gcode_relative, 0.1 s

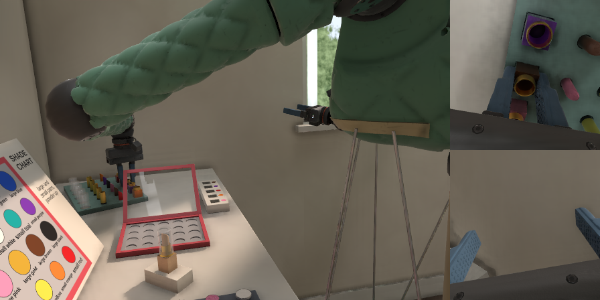R 510 -449 1004, 99 -2 17, -2 -100 1, 110. L 854 117 815, 0 0 -100, 40 91 0, 24. Base. Camera -110 883 1155, 57 -79 -20, -82 -58 -5

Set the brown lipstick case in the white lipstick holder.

T1 G91 G1 X0.3 Y0.0 Z-0.2
T2 G91 G1 X0.1 Y0.0 Z8.8 A-0.3 B-0.3 C0.0 S17.0
